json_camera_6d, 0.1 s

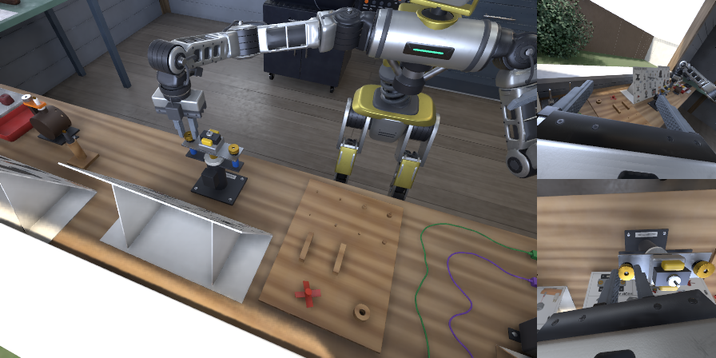R -210 -121 778, 0 63 78, 98 14 -11, 26. L 499 -98 538, -91 36 -20, -41 -76 50, 110. Base. Camera 716, 0 -64 -77
{"right": {"position": [-0.210, -0.121, 0.778], "rotation": [0.180, -0.763, 0.621, 0.984, 0.139, -0.114], "gripper": 0.026}, "left": {"position": [0.499, -0.098, 0.538], "rotation": [-0.024, -0.541, -0.841, -0.411, -0.761, 0.502], "gripper": 0.110}, "base": [0.000, 0.000, 0.000]}

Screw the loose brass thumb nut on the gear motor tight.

{"right": {"position": [-0.210, -0.122, 0.777], "rotation": [0.180, -0.763, 0.621, 0.984, 0.139, -0.114], "gripper": 0.036}, "left": {"position": [0.499, -0.098, 0.538], "rotation": [-0.024, -0.541, -0.840, -0.411, -0.761, 0.502], "gripper": 0.110}, "base": [0.000, 0.000, 0.000]}
